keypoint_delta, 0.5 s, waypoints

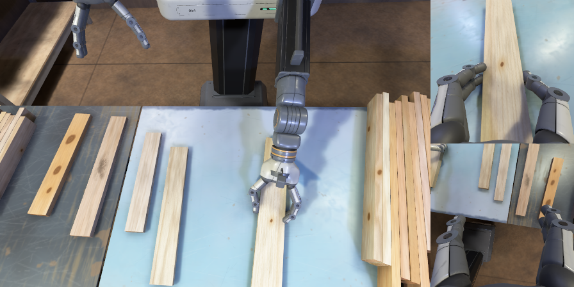R -257 348 459, 4 91 -41, -99 -3 -16, 126, tips 0 -75 146, 12 74 147, -12 74 147. L 121 618 132, -13 68 -72, -96 10 27, 61, tips 0 41 145, 12 -35 146, -12 -38 146. Camera 637, -4 87 48, 100 5 0

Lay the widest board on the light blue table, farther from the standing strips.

R500500499 L499471500514498496487501504t500495500i500506499m500507500
